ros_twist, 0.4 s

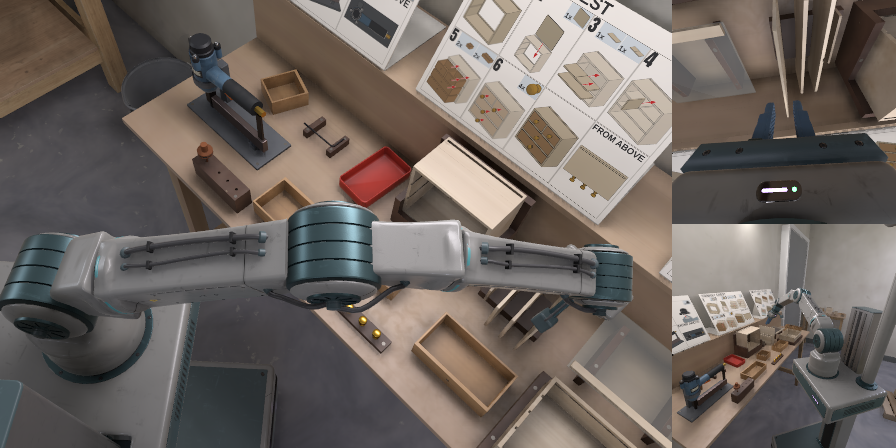R 167 -756 193, 37 -32 -87, 71 70 4, 24. Base. Camera -240 -341 1030, 51 -2 -86, 4 -100 4

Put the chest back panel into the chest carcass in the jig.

twist: {linear: {x: -0.001, y: -0.001, z: -0.008}, angular: {x: 0.00, y: -0.02, z: 0.02}}
gripper: {position: 0.024}
cmd_vel: {linear: {x: 0.000, y: 0.000}, angular: {z: 0.000}}
